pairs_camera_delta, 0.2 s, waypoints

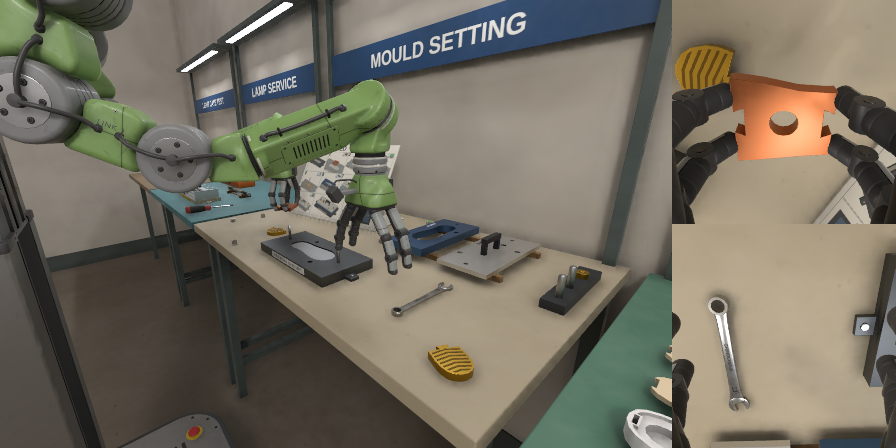R 65 53 600, 3 96 29, -60 -21 77, 126, tips 18 -74 147, 18 74 147, -18 74 147, -18 -74 147. L -170 -67 1089, 4 95 30, 34 -30 89, 59, tips 18 37 146, 18 -38 146, -18 -38 146, -18 37 146. Base. Camera 325, -3 -96 -29

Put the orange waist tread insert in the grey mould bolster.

R: position x=+0 y=+0 z=+0 index index_x=+0 index_y=+0 index_z=+0 middle middle_x=+0 middle_y=+0 middle_z=+0 | L: position x=+22 y=+11 z=-60 rotation rx=-0.9 ry=-11.5 rz=-3.3 grip=-15 thumb thumb_x=+0 thumb_y=-19 thumb_z=-4 index index_x=+0 index_y=+29 index_z=-7 middle middle_x=+0 middle_y=+29 middle_z=-7 ring ring_x=+0 ring_y=-29 ring_z=-8 | base forward=+0 left=+0 turn_left=+0.0
